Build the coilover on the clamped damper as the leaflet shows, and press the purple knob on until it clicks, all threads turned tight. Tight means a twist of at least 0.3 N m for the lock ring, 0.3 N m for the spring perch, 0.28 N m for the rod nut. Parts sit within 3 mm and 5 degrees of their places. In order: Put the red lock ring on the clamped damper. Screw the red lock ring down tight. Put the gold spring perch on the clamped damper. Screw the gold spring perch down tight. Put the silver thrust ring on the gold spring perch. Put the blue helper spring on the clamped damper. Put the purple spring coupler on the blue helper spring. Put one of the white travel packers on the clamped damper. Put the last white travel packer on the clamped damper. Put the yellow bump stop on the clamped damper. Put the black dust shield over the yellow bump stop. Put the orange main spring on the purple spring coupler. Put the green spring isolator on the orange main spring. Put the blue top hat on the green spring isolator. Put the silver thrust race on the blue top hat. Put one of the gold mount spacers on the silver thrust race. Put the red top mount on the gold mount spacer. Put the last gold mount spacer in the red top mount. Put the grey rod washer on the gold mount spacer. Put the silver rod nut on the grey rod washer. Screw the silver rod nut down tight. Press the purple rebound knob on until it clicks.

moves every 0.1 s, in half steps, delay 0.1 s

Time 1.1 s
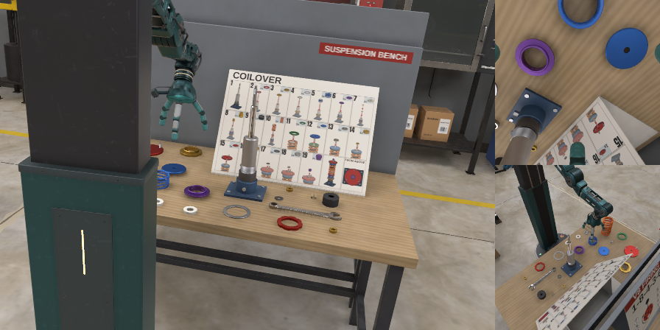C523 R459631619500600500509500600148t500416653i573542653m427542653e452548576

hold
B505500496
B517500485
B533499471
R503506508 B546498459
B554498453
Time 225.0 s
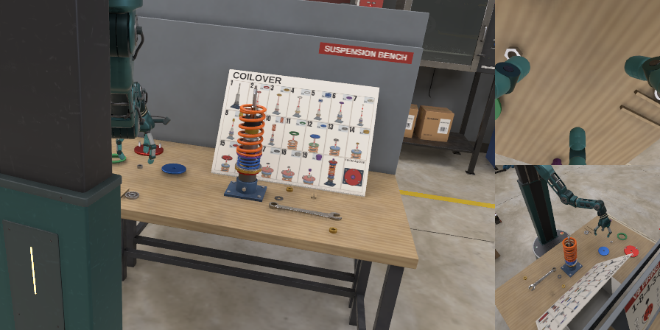C523 R424659624500600500482500402098t500443652i549529653m451528653e430604541

B514500513
B529501526
R499504506 B543501538
R497506508 B554502547
B558503551
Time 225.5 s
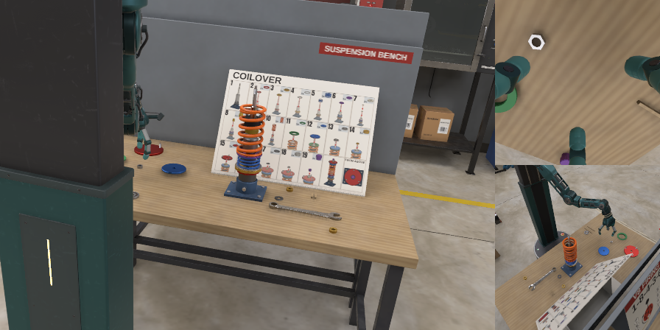C523 R416659633500600501489501401098t500443652i549529653m451528653e428604551

R498502502 B557503551
B551502544
B541501534
B527501523
R502496496 B512500511
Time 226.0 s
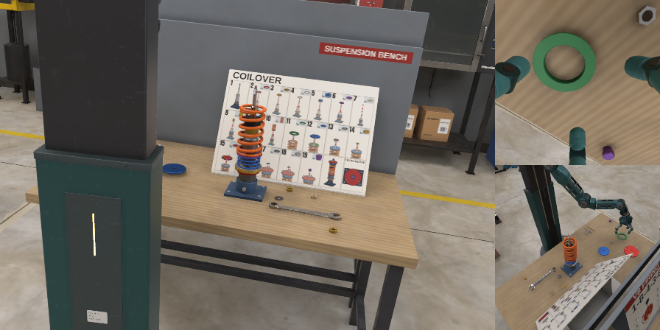C523 R394660656500600500506500400098t500443652i549529653m451528653e420604576

R504496496
hold
hold
hold
hold
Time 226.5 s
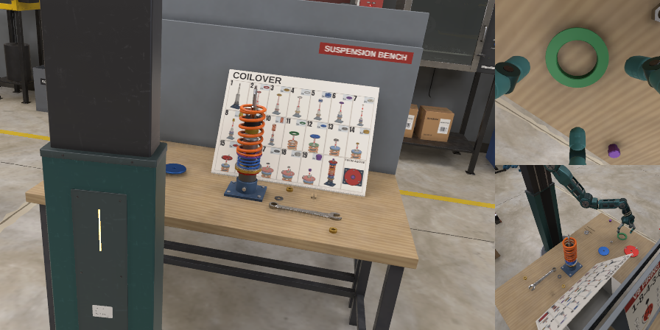C523 R392659657500600501508501400098t500443652i549529653m451528653e419604579

hold
hold
hold
hold
hold
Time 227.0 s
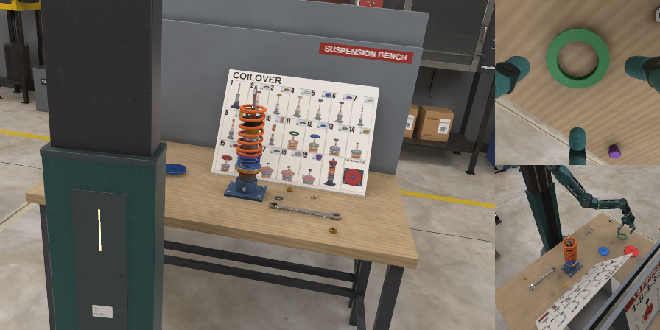C523 R392659658500600500508501400098t500443652i549529653m451528653e419604579

R500514502
R502526502
R504544500
R504558502
R504560502
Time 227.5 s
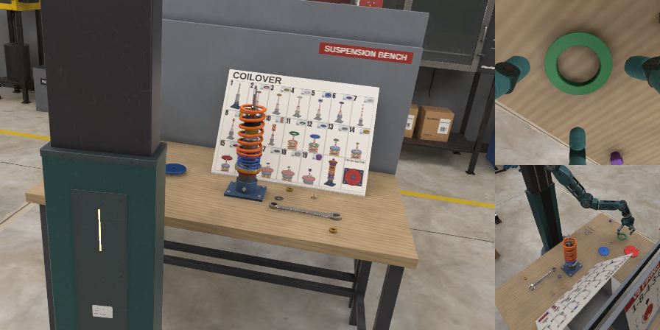C523 R392665658500600500508500400098t500443652i549529653m451528653e419604580

R502552504500500500500
R500538502
R500522500
hold
hold
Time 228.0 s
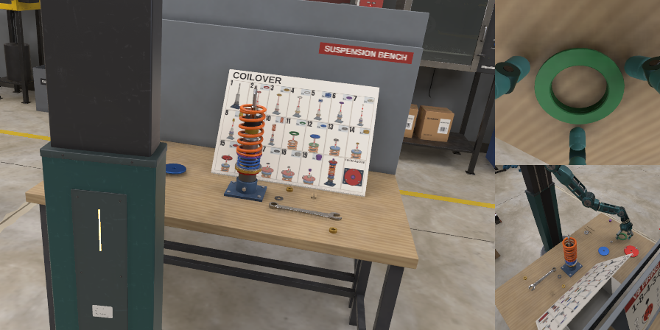C523 R393677659500600500508500400098t500443652i549529653m451528653e418601582

hold
R502502498t500506500i496498500m504497500
R502504498t500512500i491495500m509495500
Rt500512500i490494500m510494500
Rt500512500i490494500m510494500
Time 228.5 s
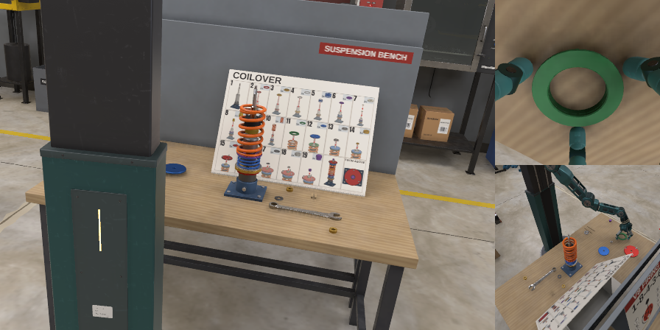C523 R393677659500600500508500400090t500448653i547527653m454527653e418601582

Rt500501499i497498499m503498499
Rt500506498i490495498m510494498
Rt500511498i483491497m517491497
Rt500514498i482490497m518490497
hold
hold
R500502500
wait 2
R500496502
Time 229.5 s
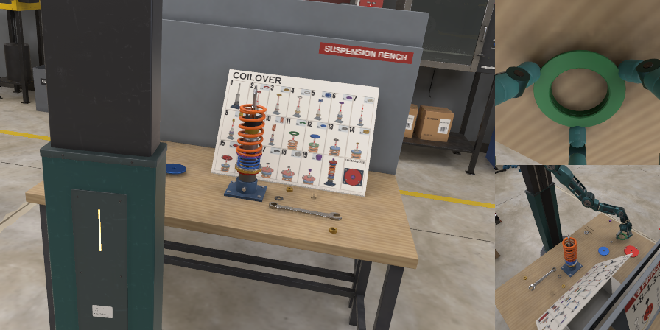C523 R393677658500600500508500400081t500453652i544525652m457525652e418601582

R502484502
R508464505500502500500
R517446510500506500500
R538432524500512498500
R557428535498520496500
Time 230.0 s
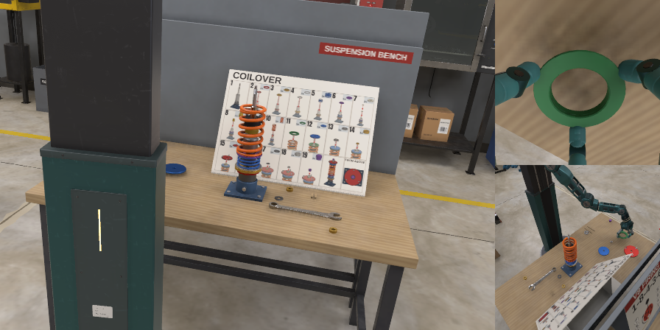C523 R396669660500600500505500400081t500453652i544525652m457525652e420602581

R574426543498526496500
R586428546500528496500
R592428543498530496500
R593426537498532496500
R594426529500532496500
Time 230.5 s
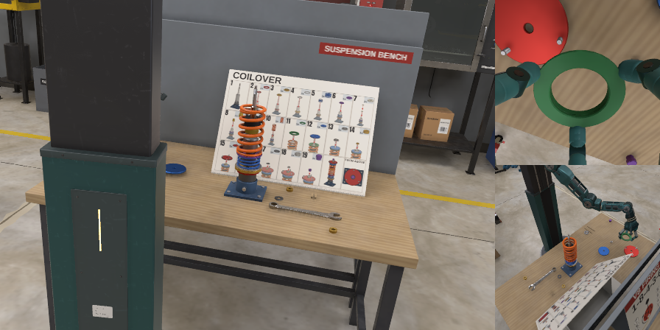C523 R417649671503600499480500402081t500453652i544525652m457525652e426597589

R596428523500532496500
R597426519498532496500
R597426515498532498500
R598426509500532498500
R598424503500534498500
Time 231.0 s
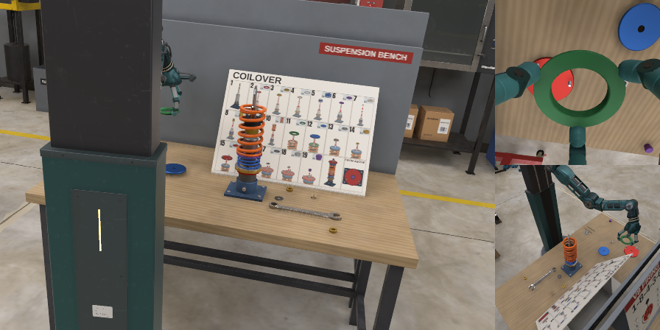C523 R443630677505600498452500412081t500453652i544525652m457525652e435588598

R597424495500534498500
R597424491500534498500
R596424485500536500500
R594424481502538500500
R591424474502536500500
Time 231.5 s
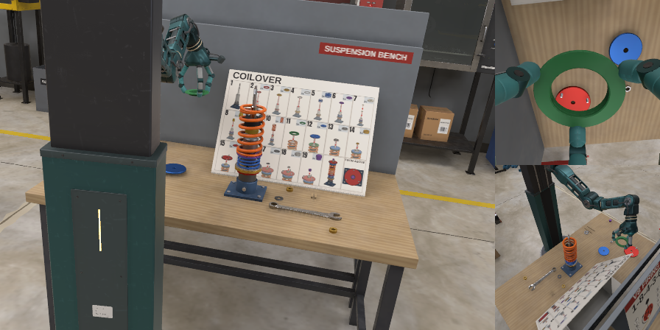C523 R469609674504600497426501433081t500453652i544525652m457525652e447579603

R591424470502536500500
R590422464502538502500i482491497m518491497
R586422460502540502500
R580426457502538502500
R572432456502534502500
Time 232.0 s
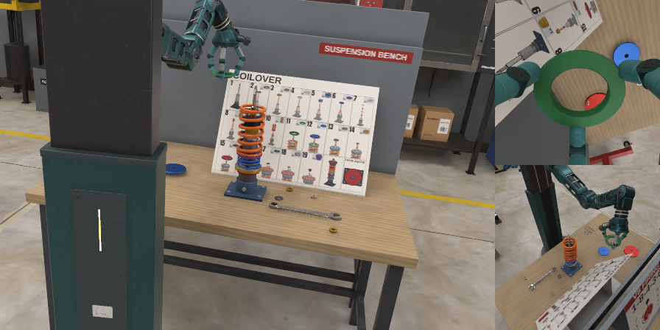C523 R492589665502600499407501462081t500453652i544525652m457525652e460568606

R553448465502526502500i482491497m518491497
R534466477502518502500i482491497m518491497
R515484489i482491497m518491497
R502496496498502500500i482491497m518491497
Ri482491497m518491497
